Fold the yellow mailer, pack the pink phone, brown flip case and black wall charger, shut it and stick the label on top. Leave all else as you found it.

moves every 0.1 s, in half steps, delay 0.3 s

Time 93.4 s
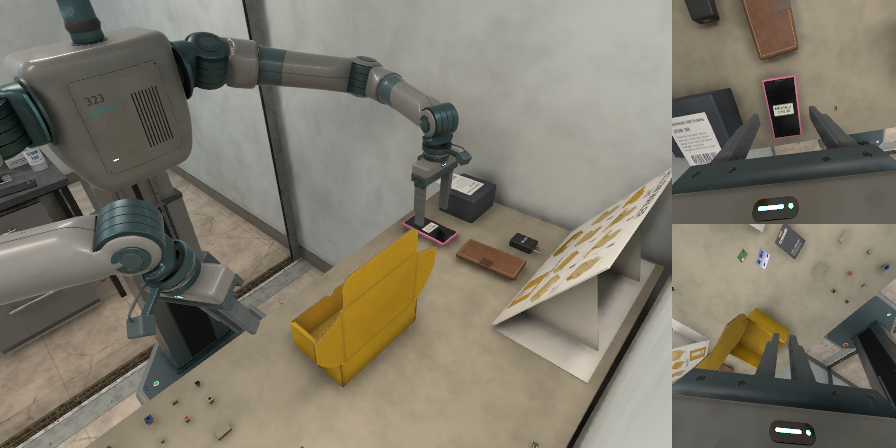C537 R452631362527593525408517537019e350568326 L552663476500600500426500433092e511590551

L497516502
L497536502
L495554503
L497556502
L496550501e500516488
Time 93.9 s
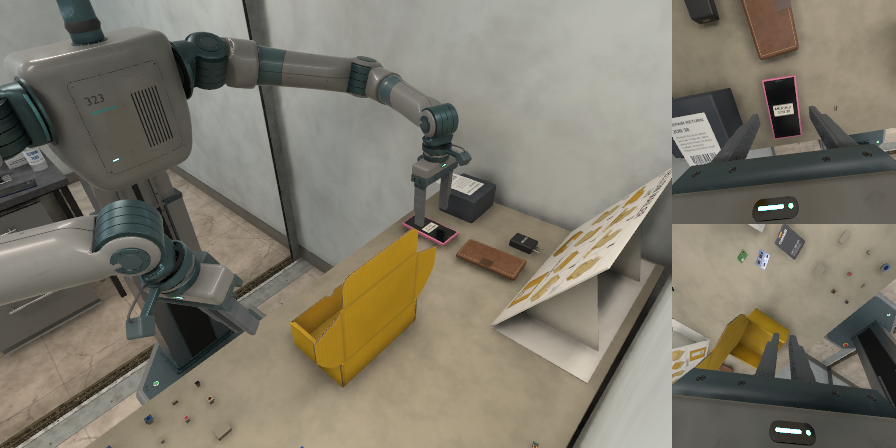C537 R452631362527593525408517537019e350568326 L552664476500600500426500433092e511590551

L497538499
L497522499
hold
hold
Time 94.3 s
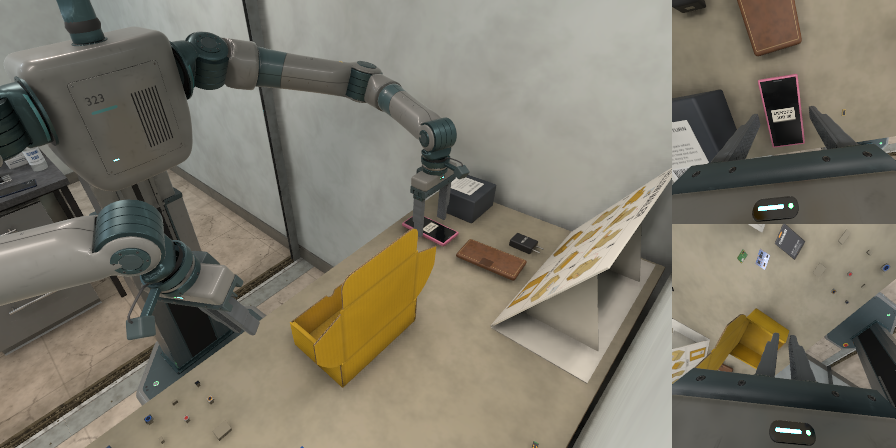C537 R452631362527593525408517537019e350568326 L551672476500600500426500433092e511593550

hold
L498496501500500500470
hold
hold
